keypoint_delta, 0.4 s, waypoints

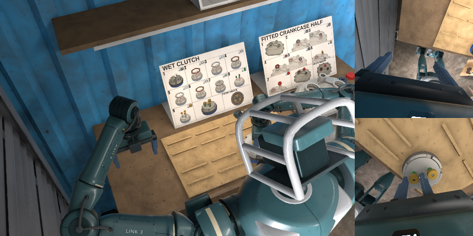R 257 1020 813, 1 100 0, 16 0 99, 31. L -171 789 587, 1 100 1, 92 -1 39, 110. Base. Camera 1126, -4 73 69, 100 6 0

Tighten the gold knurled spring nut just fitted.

R500499500497500500503500499 L500500500
